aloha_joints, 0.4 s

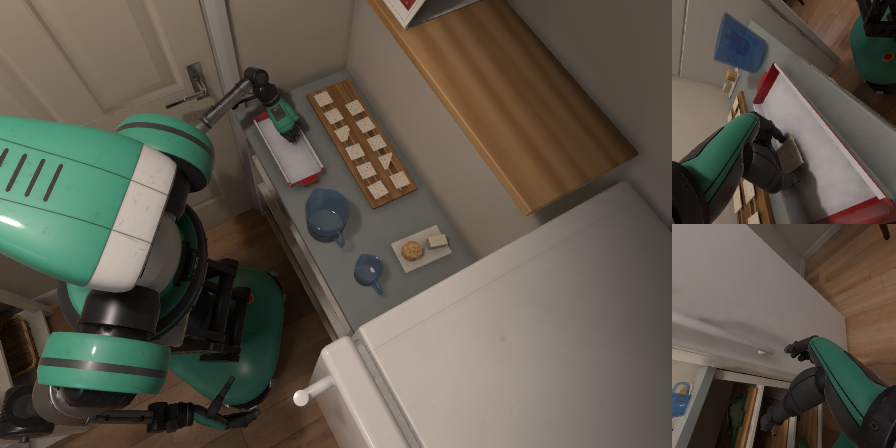R joints -51 16 -1 88 -1 37 113, 186 -235 766, 68 73 -11, 66 -67 -36, 96, tips 15 -12 123, 21 106 124, 4 106 125, -13 107 122, -28 104 102. L joints -22 19 60 95 66 -91 -114, 208 569 863, 25 27 -93, -55 83 10, 32, tips 14 -14 125, 15 -78 126, 6 -44 70, -10 -41 62, -21 -40 57. Torso joints 366. Base. Camera 348 -225 2089, 3 37 -93, 99 9 7
[-0.381, 0.333, 1.049, 1.666, 1.156, -1.588, -1.994, 0.33, 0.014, -0.014, 0.125, 0.015, -0.078, 0.126, 0.006, -0.044, 0.070, -0.010, -0.041, 0.062, -0.021, -0.040, 0.057, -0.891, 0.272, -0.017, 1.543, -0.015, 0.654, 1.968, 1.00, 0.015, -0.012, 0.123, 0.021, 0.106, 0.124, 0.004, 0.106, 0.125, -0.013, 0.107, 0.122, -0.028, 0.104, 0.102, 0.366, 0.000, 0.000, 0.000]

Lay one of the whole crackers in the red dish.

[-0.442, 0.335, 0.991, 1.798, 0.981, -1.530, -1.920, 0.42, 0.015, -0.010, 0.125, 0.015, -0.084, 0.126, 0.006, -0.044, 0.072, -0.010, -0.041, 0.064, -0.021, -0.040, 0.057, -0.891, 0.272, -0.017, 1.544, -0.015, 0.654, 1.968, 1.00, 0.015, -0.012, 0.123, 0.021, 0.106, 0.124, 0.004, 0.106, 0.125, -0.013, 0.107, 0.122, -0.028, 0.104, 0.102, 0.366, 0.000, 0.000, 0.000]
